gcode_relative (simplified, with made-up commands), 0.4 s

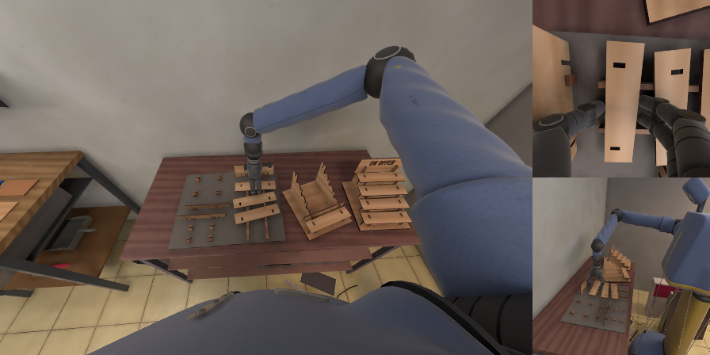R 686 19 39, -3 0 -100, -100 -1 3, 53, tips 0 -39 176, 15 37 178, -15 37 178. Camera 134 -8 788, 62 -3 -78, -5 -100 0

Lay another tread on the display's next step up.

G91 G1 X-0.6 Y0.0 Z-0.3 A0.0 B0.0 C0.0 S34.8
M100 (thumb) 0.0 6.4 -1.6
M100 (index) 0.0 -5.6 -1.2
M100 (middle) 0.0 -5.5 -1.2
